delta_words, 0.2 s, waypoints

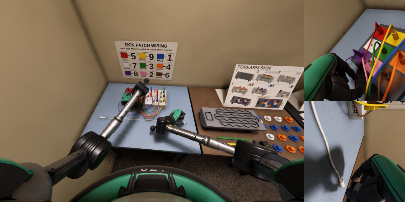R 196 582 319, 77 64 -4, 10 -5 99, 8, tips 15 31 124, 15 64 125, 6 43 74, -10 40 66, -22 39 59. L -143 558 441, 0 100 0, 92 0 -39, 8, tips 15 -31 125, 15 -63 126, 6 -44 75, -10 -41 66, -21 -39 59. Base. Head 0 49. Camera 618, 0 77 64, 100 0 0

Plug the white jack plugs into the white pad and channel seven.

R right 0t500500500i500500500m500500500r500500500l500500500 L left 1 down 15 tipaway 0 open 1t500500500i500500500m500500500r500500499l500500500 E500500
